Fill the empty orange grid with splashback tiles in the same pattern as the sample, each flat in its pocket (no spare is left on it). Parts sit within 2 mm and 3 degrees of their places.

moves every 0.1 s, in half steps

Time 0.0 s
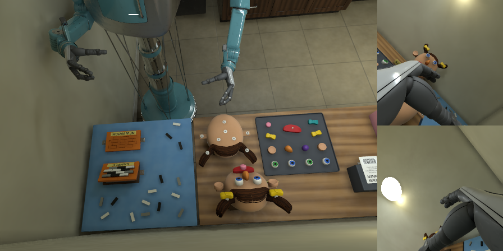C567 R412658373598505482484476404096t515488623i521606624m504606625e373689472 L512716376420501439439498580096t515512623i521394624m504394625e540665470

hold
Re490500501
Re476500500
hold
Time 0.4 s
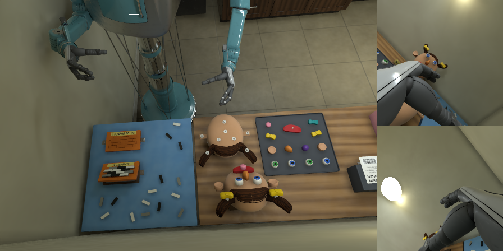C567 R412658373598505482484476404096t515488623i521606624m504606625e370689472 L512716376420500439439498580096t515512623i521394624m504394625e540665470

hold
hold
hold
B501501502
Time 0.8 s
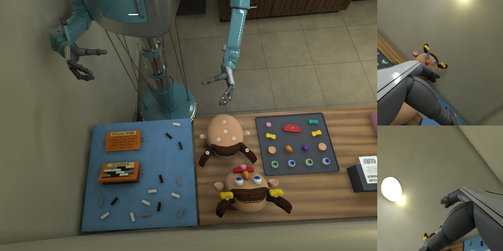C567 R412658373598505482484476404096t515488623i521606624m504606625e370689472 L512716376420500439439498580096t515512623i521394624m504394625e540665470

B503503509
B506507519
B509511530
B511515540
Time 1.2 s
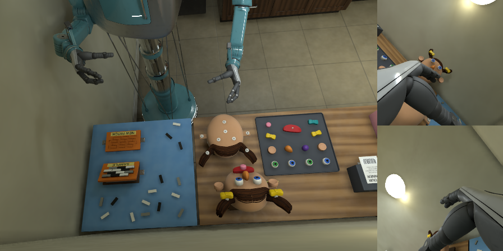C567 R421658368599505489491476403096t515488623i521606624m504606625e372689466 L521716378425501434434498575096t515512623i521394624m504394625e542665473

B514518548
B516521555
B518523562
B520525568
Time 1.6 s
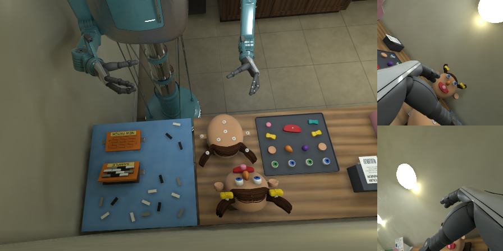C567 R448658359600505507508476403096t515488623i521606624m504606625e381689448 L544716387438501422422498562096t515512623i521394624m504394625e548665484

B521527573
B521529576
B521530578
B522530578
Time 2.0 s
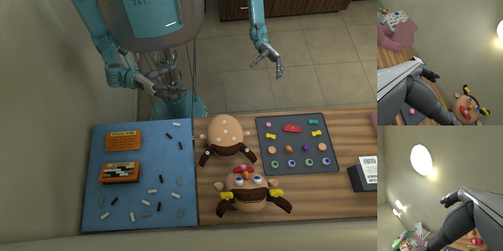C567 R485658355595505530531477408096t515488623i521606624m504606625e399689426 L572716404458501409409498542096t515512623i521394624m504394625e553665499

B522529578
B521528576
B520527572
B519526567
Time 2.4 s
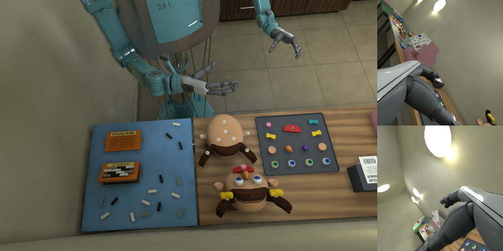C567 R521658360586505551551477417096t515488623i521606624m504606625e422689408 L595716427480501402402498520096t515512623i521394624m504394625e554665515

B518523561
B516520554
B513517546
B511514538
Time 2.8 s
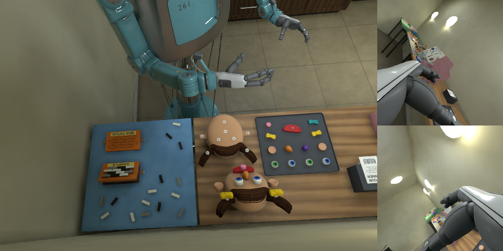C567 R545658367577505564563477426096t515488623i521606624m504606625e440689399 L607716446495501400400498505096t515512623i521394624m504394625e552665527

B508510528
B506506518
B503503508
hold
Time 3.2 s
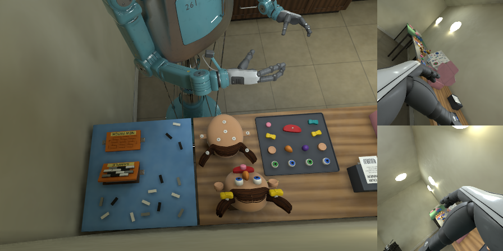C567 R552658370573505568567477429096t515488623i521606624m504606625e448689396 L610716452500501400400498500096t515512623i521394624m504394625e551665531

hold
hold
hold
hold
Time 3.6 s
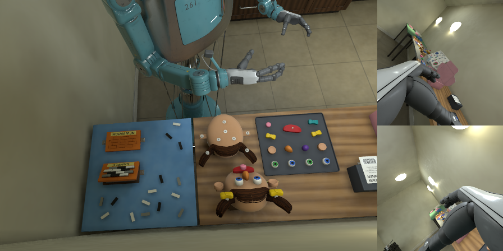C567 R551658370574505568567476429096t515488623i521606624m504606625e447689397 L610716451500500400400498500096t515512623i521394624m504394625e551665531

hold
Ri498500500m500487500
Ri496500500m500461491
Ri495500500m501444468
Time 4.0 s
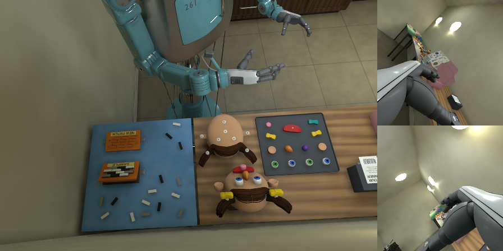C567 R551658370574505568567476429088t515488623i518605624m504577621e447689397 L610716451500500400400498500096t515512623i521394624m504394625e551665531

Rm502455454
Ri498500500m502478461
hold
Rm500499493
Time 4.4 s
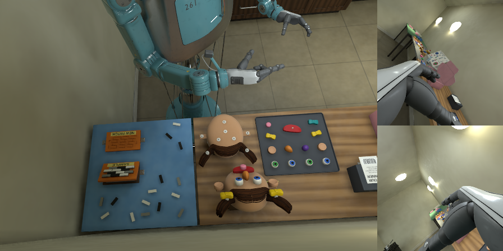C567 R551658370574505568567476429071t515488623i516605624m506543576e447689397 L610716451500500400400498500096t515512623i521394624m504394625e551665531

Rm500500498
R499502501t500504501i500496501
R494504500t500510501i500490501e488500495
R493506501t500512501i500488501e484500491
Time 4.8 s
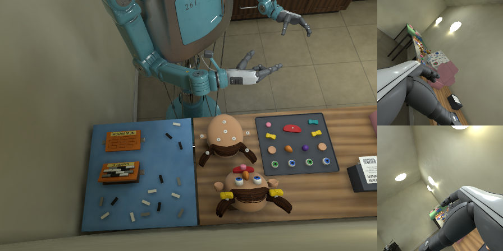C567 R551658370574505567566476429060t515495624i516597625m506544575e447689396 L610716452500500400400498500096t515512623i521394624m504394625e551665531

Rt500511499i500487495
R499502501t500510494i500487488
Rt500512487i500487483
Rt501512484i501490488
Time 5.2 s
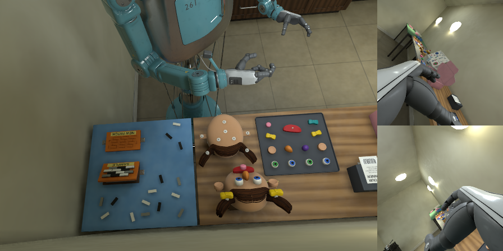C567 R550659371574505568567477429035t516511615i516579611m506544575e445689396 L610716451500500400400498500096t515512623i521394624m504394625e551665531

Rt501510488i501490494
Rt501512494i501490499
Rt500510498i501489500
Rt501511499i501495500
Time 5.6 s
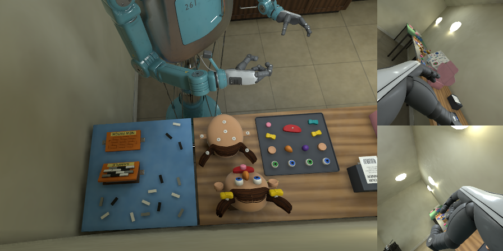C567 R550659371574505568567477429016t517524607i517566608m506544575e445689396 L610716451500500400400498500096t515512623i521394624m504394625e551665531

R499498499501500499500t500503499i500499499
R496494498504500496500t500501498i501495497m500500498
R495488497510500493500t500496500i500498500m500500499e493500495
R493478495516500491500t500502501m500500501e488500489
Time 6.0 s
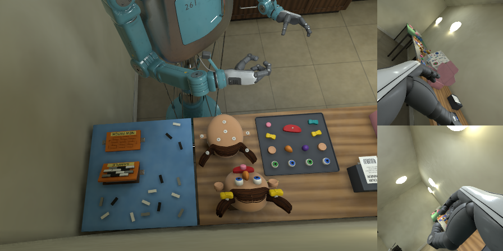C567 R550657370574499568566478428013t517525606i518564607m506543573e444689396 L610716452500500400400498500096t515512623i521394624m504394625e551665531

R489472494522500488500m500500501e485500489
R485466489528498486500t500503500e484500491
R480462483535498482500t501505497i501494497m500500498e479500489
R474458477542498481500t501501500i500500501m500501500e478498487
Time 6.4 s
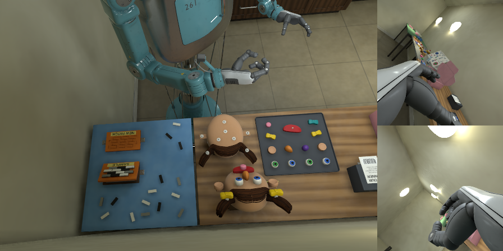C567 R546648367572476566565487425007t517530605i518561606m506543573e441689393 L610716452500500400400498500096t515512623i521394624m504394625e551665531

R472458472549498480500i500501501m500500501e472498487
R469460466555498480500t500499501e471496486
R467466457562496479500e468496483
R465474446568496480500e467496481
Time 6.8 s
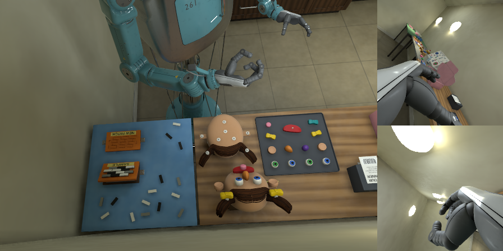C567 R539639359564442550566509426009t518530606i518564608m506543574e435688390 L610716451500500400400498500096t515512623i521394624m504394625e552665531

R465484437575496484500e466494483
R467498433580496487500e464492481
R470516430584494489500e461490481
R474536429590494492500e462488478
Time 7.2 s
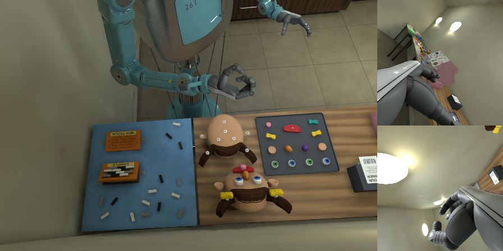C567 R532639343557419510571543444009t518530606i518564608m506543575e427686385 L610716451500500400400498500096t515512623i521394624m504394625e551665531

R480556432592494498500
R483578442596494505500
R484594452599496508500
R483608469598496514500e462480478
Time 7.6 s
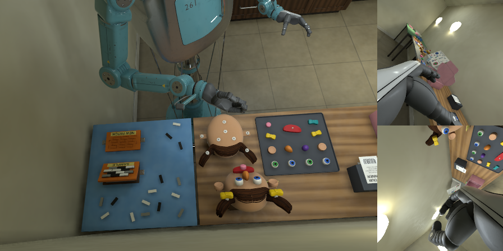C567 R529657329561433458570570488009t518530606i518564608m506543575e418683380 L610716451500500400400498500096t515512623i521394624m504394625e551665531

R482622489597496518500e461480481
R478628512596496524500e462476478
R471630531595496528500e463476477
R463626549592496531500e466474477
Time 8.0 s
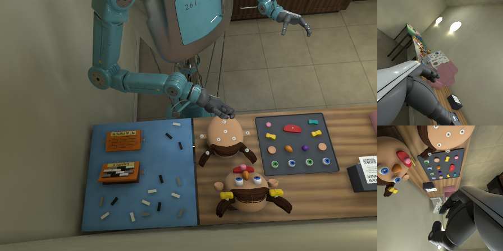C567 R524686332570485430556572541009t518530606i518564608m506543575e410678376 L610716451500500400400498500096t515512623i521394624m504394625e551665531

R455618567587496535500e469474477
R447604579583496539500e472472477
R441590587579496540500e474474477
R435572593572494538500e476474479
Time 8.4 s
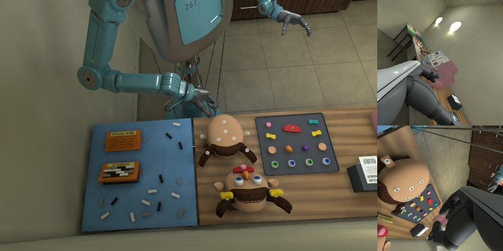C567 R512709349567544440538549579009t518530606i518564608m506543575e404673372 L610716451500500400400498500096t515512623i521394624m504394625e551665531

R433556593566494538500e477476480
R431542588560494537500e480478483
R433528581552494534500
R436516573545494532500
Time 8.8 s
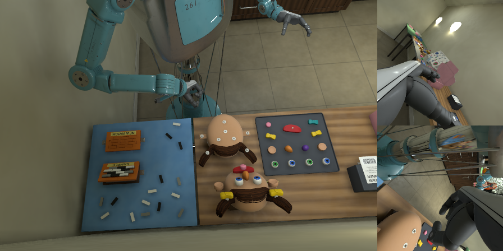C567 R497719368553579468525521594009t518530606i518564608m506543575e399668369 L610716451500500400400498500096t515512623i521394624m504394625e551665531

R444506563538494528500
R453500553533494524500
R462498542526494520500
R472498528518496514500
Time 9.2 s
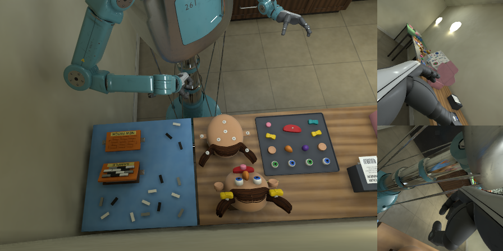C567 R487719380539591489519504598009t518530606i518564608m506543575e397665367 L610716451500500400400498500096t515512623i521394624m504394625e551665531

R482498519512498508500
R491498508
R497500503
R500500500501500501500
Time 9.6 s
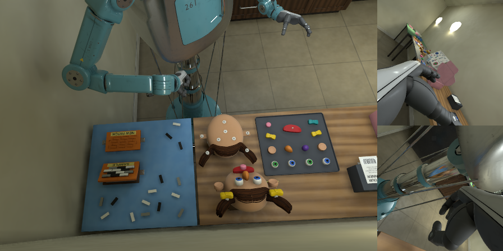C567 R485719382537593493519500598009t518530606i518564608m506543575e396664367 L610716451500500400400498500096t515512623i521394624m504394625e551665531

hold
R501500499500500500500
R499500496
R488498478
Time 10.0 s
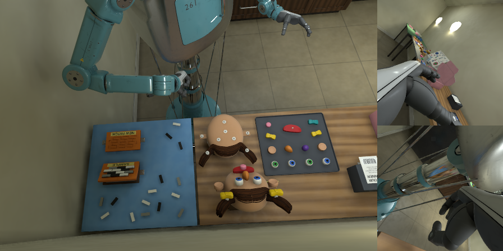C567 R484719381537593493519500598009t518530606i518564608m506543575e396664366 L610716452500500400400498500096t515512623i521394624m504394625e551665531

R477496456
R466494432
R459492416
R459496416
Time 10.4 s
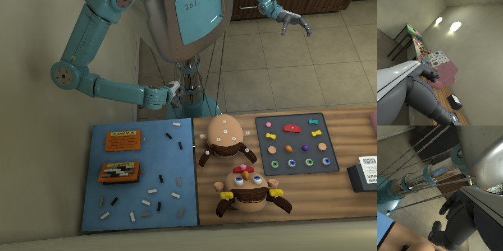C567 R477718366537593493519500598009t518530606i518564608m506543575e392657362 L610716451500500400400498500096t515512623i521394624m504394625e551665531

R463502426
R472506445
R482508462
R491506481
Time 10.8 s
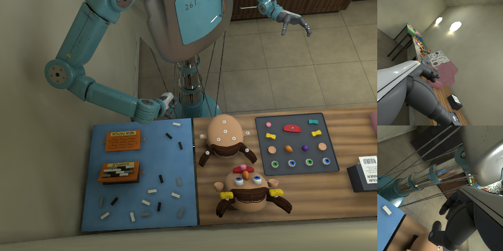C567 R472719356537593493519500598009t518530606i518564608m506543575e391652359 L610716451500500400400498500096t515512623i521394624m504394625e551665531

hold
hold
hold
R500504500 L500502500
R500512500e501516504 L500512500e501510499
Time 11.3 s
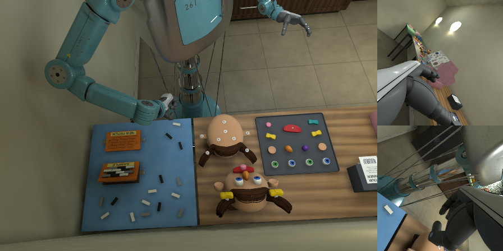C567 R472719355537593493519500598009t518530606i518564608m506543575e391652359 L610716452500500400400498500096t515512623i521394624m504394625e551665531

R500524500e500528503 L500524500e503522500
R499536501e500536500 L500536500e501536501
R500544500e500542500 L500544500e501542499
R500554500e504548502 L500554500e502548493
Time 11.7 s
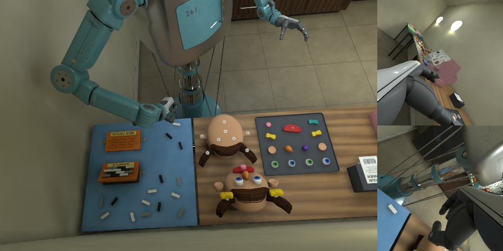C567 R471728356537593493519500598009t518530606i518564608m506543575e391660360 L610725452500500400400498500096t515512623i521394624m504394625e552672531

R500550500e503546500 L500550500e503546495
R500544500e501542499 L500544500e501542499
R500540500e500540497 L500540500e503540500
R500542500e500542497 L500542500e501542499
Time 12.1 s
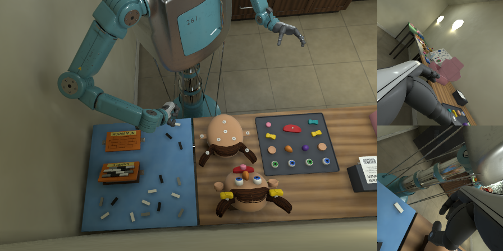C567 R471738356537593493519500598009t518530606i518564608m506543575e391669360 L610734452500500400400498500096t515512623i521394624m504394625e552681530

R500544500e500542497 L500544500e501542499
R500544500e500542497 L500544500e501542499
R500544500e500542497 L500544500e501542499
R500542500e500542497 L500542500e501542499
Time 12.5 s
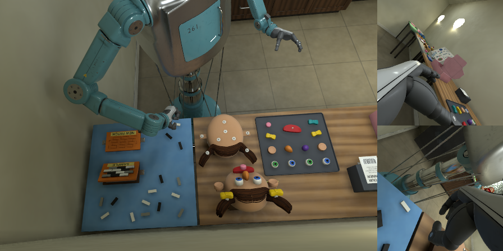C567 R472747356537593493519500598009t518530606i518564608m506543575e391678359 L610744452500500400400498500096t515512623i521394624m504394625e553690530

R500542500e500540497 L501542499e501540501
R500542500e500540497 L500542500e501540501
R500544500e500542497 L500544500e501542499
R500542500e500540497 L500544500e501540499
